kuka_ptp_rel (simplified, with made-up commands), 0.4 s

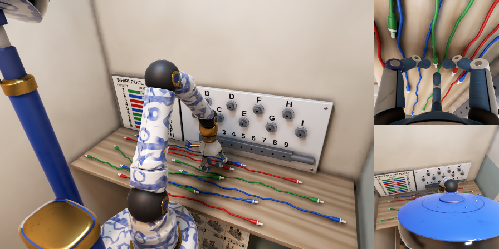R joints -10 24 -11 119 7 34 6, 469 3 949, 6 -1 -100, 98 -20 6, 26, tips 0 -21 133, 18 10 132, -18 11 133. Torso joints 581. Base. Camera -286 -366 1655, 73 46 -50, 50 -87 -7

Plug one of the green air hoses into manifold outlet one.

PTP_REL {A1 -3.28, A2 -2.48, A3 0.33, A4 1.61, A5 -11.62, A6 -1.61, A7 -9.15}
GRIP(26.1)
